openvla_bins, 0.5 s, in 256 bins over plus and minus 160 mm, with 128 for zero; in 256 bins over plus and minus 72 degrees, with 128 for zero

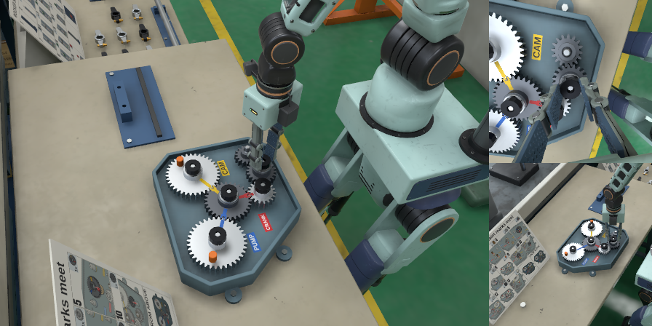R 39 -16 980, -7 65 76, 71 -50 49, 31. Base. Camera 828, 7 -65 -75

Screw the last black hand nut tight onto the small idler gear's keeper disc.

128 128 128 128 128 128 85 128 128 128
